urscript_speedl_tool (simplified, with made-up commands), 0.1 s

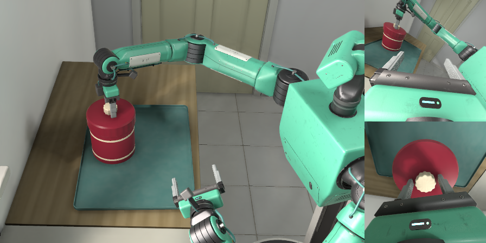R -225 1066 1291, 0 100 0, 38 0 -92, 66. L 72 953 861, -13 8 99, 93 -34 15, 110. Base. Camera 2169, 2 66 75, 100 -4 0

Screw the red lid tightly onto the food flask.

right: speedl(in_tool([-0.004, -0.007, 0.004, -0.02, 0.01, -0.05]), a=5)
right: rq_move(194)
left: speedl(in_tool([0.000, 0.000, 0.000, 0.00, 0.00, 0.00]), a=5)
left: rq_move(0)
set_base([0.000, 0.000, 0.00])
